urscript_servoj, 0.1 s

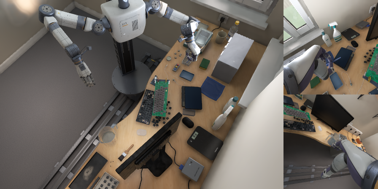R joints 47 128 -48 133 105 -41 12, 349 -428 324, 0 0 -100, 100 8 0, 96, tips 15 -12 123, 21 106 124, 4 106 125, -13 107 122, -28 104 102. L joints 52 48 -29 119 47 -100 67, 555 256 318, 10 -25 -96, -93 -37 0, 0, tips 17 -38 106, 19 -52 108, 7 -45 62, -10 -43 56, -22 -42 51. Torso joints 680. Base. Camera 1223 -431 1568, -42 18 -89, 46 89 -3
servoj([0.8142, 2.2267, -0.8362, 2.3266, 1.8293, -0.7073, 0.2047]) # right
rq_move(0) # right
set_thumb([0.015, -0.012, 0.123]) # right
set_index([0.021, 0.106, 0.124]) # right
set_middle([0.004, 0.106, 0.125]) # right
set_ring([-0.013, 0.107, 0.122]) # right
set_little([-0.028, 0.104, 0.102]) # right
servoj([0.9001, 0.8459, -0.4998, 2.0721, 0.8284, -1.7465, 1.1630]) # left
rq_move(255) # left
set_thumb([0.017, -0.038, 0.106]) # left
set_index([0.019, -0.052, 0.108]) # left
set_middle([0.007, -0.045, 0.062]) # left
set_ring([-0.010, -0.043, 0.056]) # left
set_little([-0.022, -0.042, 0.051]) # left
set_torso([0.680])
set_base([0.000, 0.000, 0.0000])

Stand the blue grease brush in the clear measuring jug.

servoj([0.8150, 2.2265, -0.8377, 2.3260, 1.8302, -0.7065, 0.2034]) # right
servoj([0.9298, 0.7309, -0.5524, 2.1193, 0.7767, -1.8099, 1.2813]) # left
rq_move(254) # left
set_thumb([0.019, -0.048, 0.100]) # left
set_index([0.021, -0.042, 0.101]) # left
set_middle([0.007, -0.044, 0.063]) # left
set_little([-0.021, -0.042, 0.050]) # left
